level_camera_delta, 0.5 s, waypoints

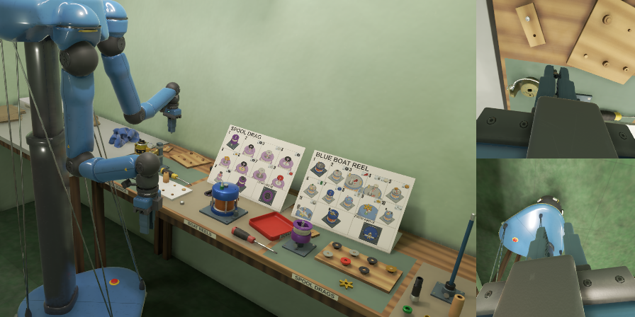R -235 732 1191, 0 100 0, -31 0 -95, 24. L -302 718 2183, 0 100 0, 77 0 -64, 8. Base. Camera 862, 3 36 93, 100 -8 0

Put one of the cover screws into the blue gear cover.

R500500499 L579498315500504495492 B500500500
